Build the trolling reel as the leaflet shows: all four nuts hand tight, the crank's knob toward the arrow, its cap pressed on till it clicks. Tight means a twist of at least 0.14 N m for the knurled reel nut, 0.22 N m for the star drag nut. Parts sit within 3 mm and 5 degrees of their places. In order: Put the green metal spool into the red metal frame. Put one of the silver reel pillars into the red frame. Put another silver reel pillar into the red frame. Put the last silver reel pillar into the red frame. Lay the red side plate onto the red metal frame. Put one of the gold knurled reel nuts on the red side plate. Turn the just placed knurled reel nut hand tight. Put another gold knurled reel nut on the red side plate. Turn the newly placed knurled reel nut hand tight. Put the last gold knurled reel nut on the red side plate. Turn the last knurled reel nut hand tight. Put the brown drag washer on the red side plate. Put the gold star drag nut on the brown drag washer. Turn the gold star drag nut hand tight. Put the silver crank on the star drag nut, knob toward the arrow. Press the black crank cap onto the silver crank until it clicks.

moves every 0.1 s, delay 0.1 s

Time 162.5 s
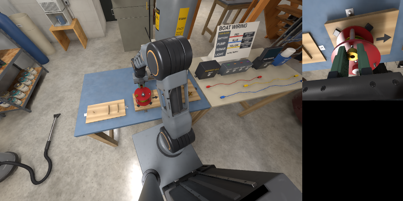C558 R479643372500600500598500521020e508543311 E478558

R499505500
R499507500
R499508500
R500508500
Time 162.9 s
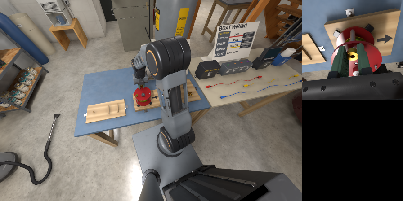C558 R479645372500600500598500521020e507543313 E478558

R500508500
hold
hold
hold
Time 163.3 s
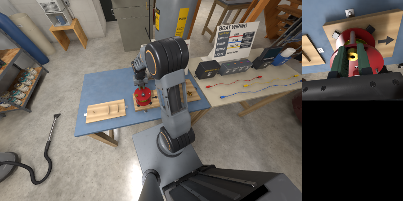C558 R479647372500600500598500521020e506544313 E478558

R500502501500525500500
R500502501500550500500
R500502501500558500500
R500502500500559500500
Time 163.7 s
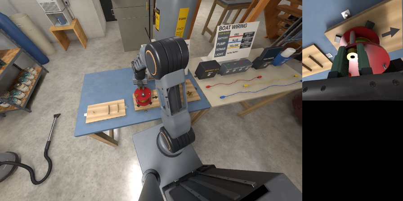C558 R479647372500600500596500474020e506544314 E478558

R500502500500560500500
R499502500500560500500
R499502500500560500500
R499502500500560501500
